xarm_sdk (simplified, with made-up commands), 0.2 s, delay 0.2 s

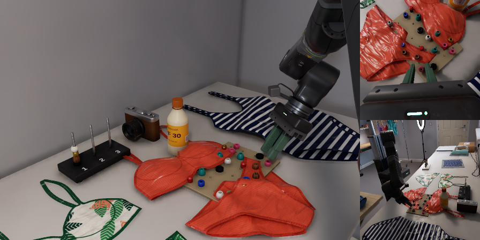R 528 -378 53, 22 45 -87, 90 -43 0, 26. Base. Camera 77 274 526, 70 -55 -45, -62 -78 -1
arm.set_servo_cartesian([527.8, -378.0, 53.2, 180.0, -30.0, 64.6])
arm.set_gripper_position(202)
base.move(0.0, 0.0, 0.0)

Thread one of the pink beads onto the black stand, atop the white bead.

arm.set_servo_cartesian([529.4, -379.5, 27.7, 180.0, -30.0, 64.6])
base.move(0.2, 0.1, 0.0)
